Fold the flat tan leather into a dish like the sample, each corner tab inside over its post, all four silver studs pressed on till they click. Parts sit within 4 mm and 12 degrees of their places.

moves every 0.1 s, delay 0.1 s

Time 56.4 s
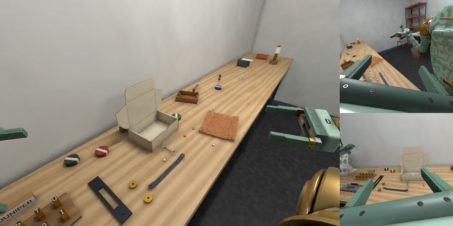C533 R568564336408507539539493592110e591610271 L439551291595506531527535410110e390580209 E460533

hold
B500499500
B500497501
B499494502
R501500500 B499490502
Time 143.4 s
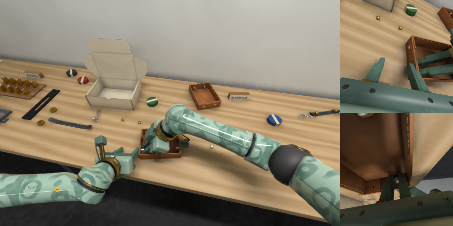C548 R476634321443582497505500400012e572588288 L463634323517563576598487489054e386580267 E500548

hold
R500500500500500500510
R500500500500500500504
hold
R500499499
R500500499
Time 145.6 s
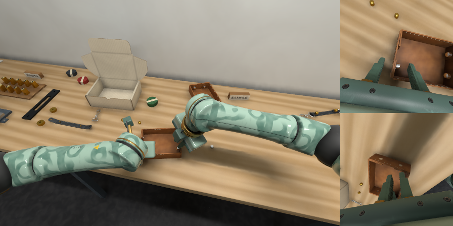C548 R511624322481595524555530422016e593573291 L475633323497586551600500505054e406585282 E500548

R529503495519481481500
R529503495519482481500
R528503495519482481500
R527504495519481481500
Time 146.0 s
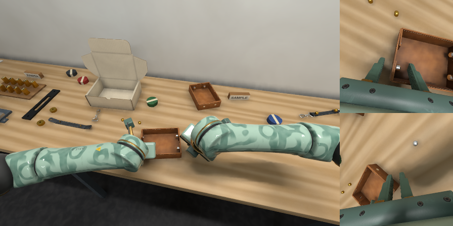C548 R524625320497588547581530450016e599573288 L475634324498586552600500504054e406585282 E500548

R527505495519481480500
R527506495519482481500
R525506495519483482500
R522506495517484484500
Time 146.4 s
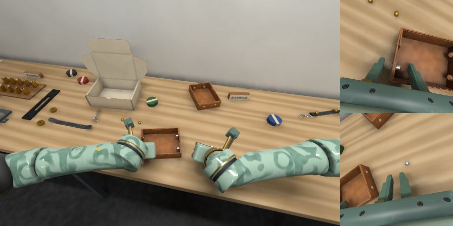C548 R535627318503571570597514481016e606574282 L475634324498586552600500504054e406585281 E500548

R517505496513488488500
R511503498509492492500
R505501499
hold
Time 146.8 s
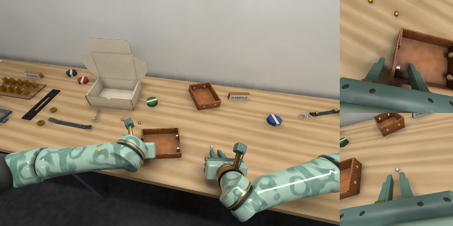C548 R541629317501558582600500498016e609573280 L475634324498586552600500504054e406585282 E500548

R500500500500500500500
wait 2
R500499500500500500520 L500500500500499500460
R500500502 L501501500500499500460
R500502506 L501501500500499500460
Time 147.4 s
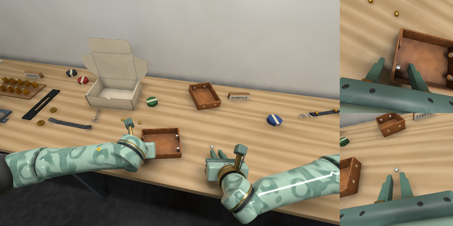C548 R542629317501557582600500499036e609573280 L475634324497586552600500505030e406585282 E500548

R500505511 L501500500500500500483
R500507516 L500501500500500500500
R500508518
R500508516
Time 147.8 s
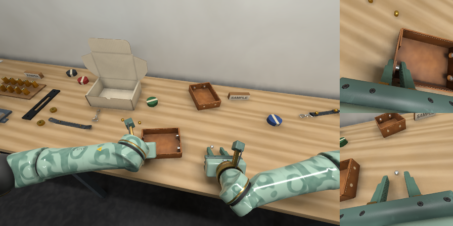C548 R542632322501557582600500499036e608572282 L475634324497586552600500506016e406586282 E500548

R500509513e494497507
R501508509
R500507506
R500505503
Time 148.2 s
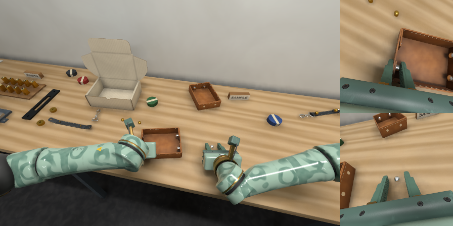C548 R542636327501557582600500499036e606571284 L475634324497586552600500506016e406585282 E500548

R500504502
hold
R500502501
hold
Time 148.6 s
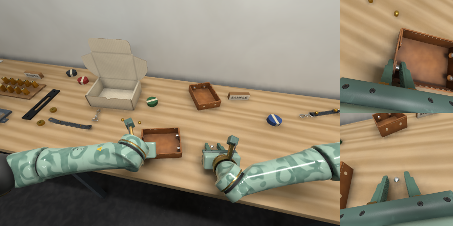C548 R542637328501557582600500499036e606571284 L475634324497586552600500506016e406586282 E500548

hold
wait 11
R500502501500500500464 L500501500500500500538
hold
hold
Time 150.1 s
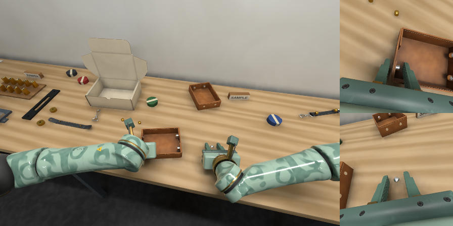C548 R542637328501557582600500499012e606571284 L475634324497586552600500506054e406586282 E500548

hold
L500499500
R500500500 L500496499
R500496499 L500491498
R499489499499501501500 L500484496
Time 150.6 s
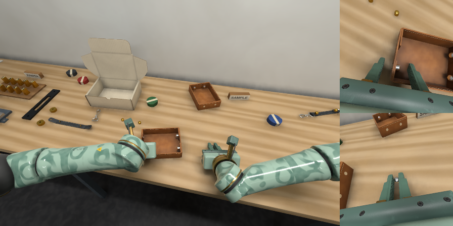C548 R542636328501557582600500499012e606571284 L475633324497586552600500506054e406585282 E500548

R498482499498502502500 L499478495501500499500
R492481500494506505500 L492479501504501498500
R486483502490510509500 L485483509509503497500
R479487503486514514500 L476491520514506494500
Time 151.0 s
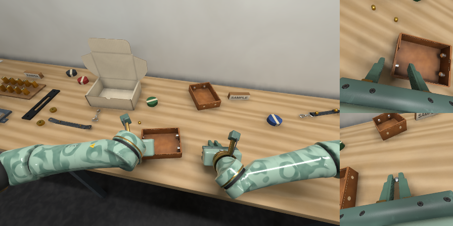C548 R539630328503562578600505492012e605569285 L473625324500583555600497504054e401582281 E500548

R476490503483516517500e484495513 L469497528518507492500
R474491503482517518500e483493514 L471504527517508493500
R473492503482517518500 L478510521514507495500
R473494503481518518500 L488516514509504497500
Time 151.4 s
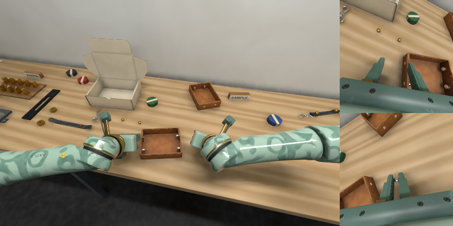C548 R529626330502580560591523466012e599567291 L462625334513568572599488493054e387577271 E500548

R473495503481518518500 L497520506505502498500
R472495503482517519500 L504518502
R471495503482517519500 L507514500
R472496503482517518500 L507508500
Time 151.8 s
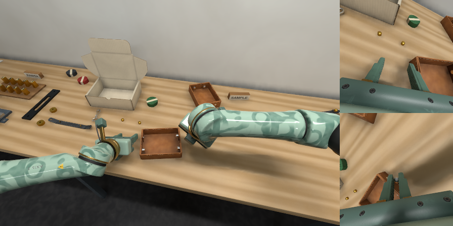C548 R518624331492593537571532437012e592567294 L461632337517563576599486490054e388580269 E500548

R471496503481517518500 L506504500
R471496503482517519500 L505501499
R471496503482518519500 L503500499
R471498504482518518500
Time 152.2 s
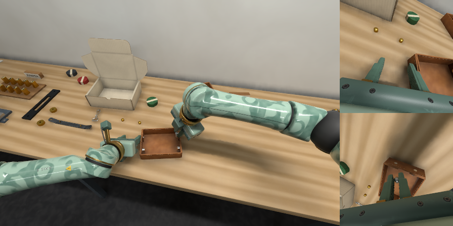C548 R505622333473595515543526414012e586569296 L463634337517563576599487490054e389581270 E500548

R470499505482518518500
R471500504483516518500
R472501504485515516500
R475505502488512512500
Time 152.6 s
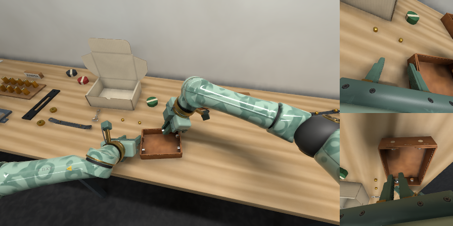C548 R493622335452587500515509402012e580574296 L463634337517563576599486490054e389581270 E500548

R478508501493507508500 L500500500
R483509500497503504500
R489507500
R495504499
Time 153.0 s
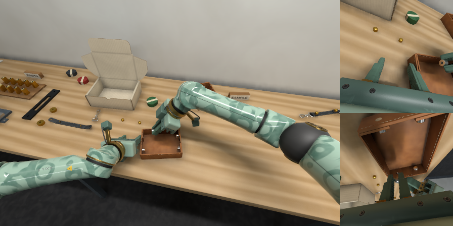C548 R484625336443582497505500400012e574577295 L463634337517563576599486490054e389581270 E500548

hold
hold
hold
R499502500
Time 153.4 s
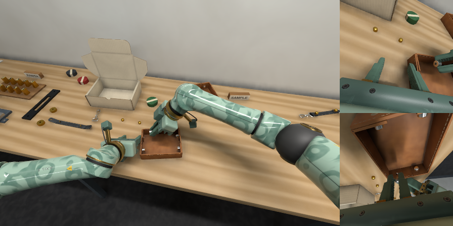C548 R483626335443582497505500400012e574577295 L463634337517563576599486490054e389581270 E500548

R498506500
R495511499
R493514499
R492513499
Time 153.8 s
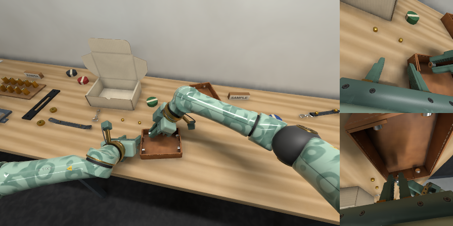C548 R481630335443582497505500400012e571579294 L463634337517563576599486490054e389581270 E500548

R491510499
R492506499
R493504499
R495503499
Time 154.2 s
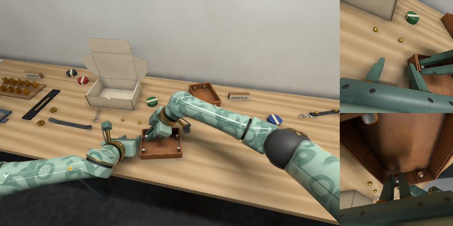C548 R478633335443582497505500400012e568581294 L463634337517563576599486490054e389581270 E500548

R495503499
R496503499
R496503499
R499502500
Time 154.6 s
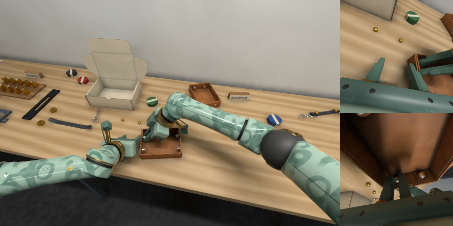C548 R476634335443582497505500400012e566581294 L463634337516563576599487490053e389581270 E500548

R499503499
R500503499
R500504499
hold
hold
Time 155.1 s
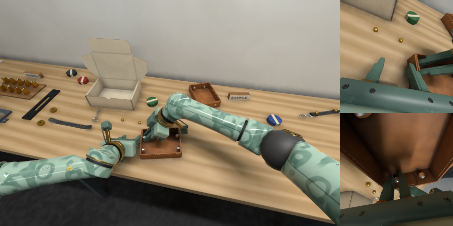C548 R476634335442582497505500400012e566581294 L463634337516563576599487490053e389581270 E500548

hold
R500500500500500500500
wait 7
R500500500500500500510
R500500500500500500504
hold
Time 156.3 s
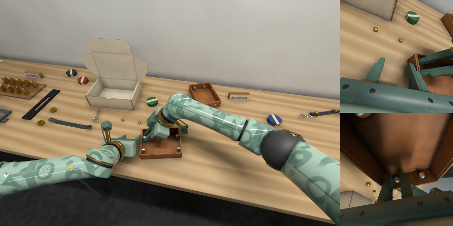C548 R476634335442582497505500400020e566582294 L463634337517563576599486490054e389581270 E500548

R500499499
hold
R502501500
R504501500500500499500
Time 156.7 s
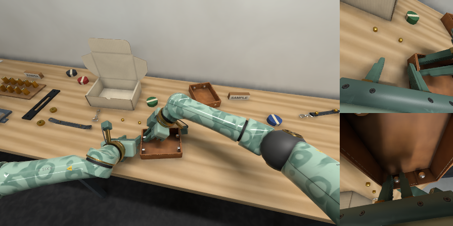C548 R477635335442582497505500400016e566582294 L463634337517563576599486490054e389581270 E500548

R509498500 L499498500
R513493499 L498496499
R519487497 L497490499
R522481495500499499500 L497484499500499500500
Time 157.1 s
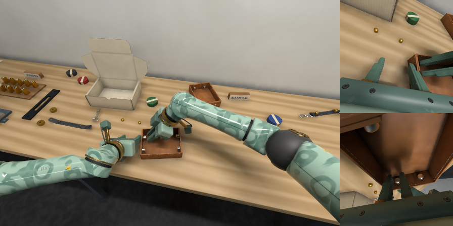C548 R482632335443582497505500400016e572581293 L463632337517563576599486490054e388580270 E500548

R524478493502497498500 L503479499498497502500
R525478492505495496500 L511479499496495504500
R525484494510490493500 L522486498493493507500
R524491497514485489500 L528496497491491509500
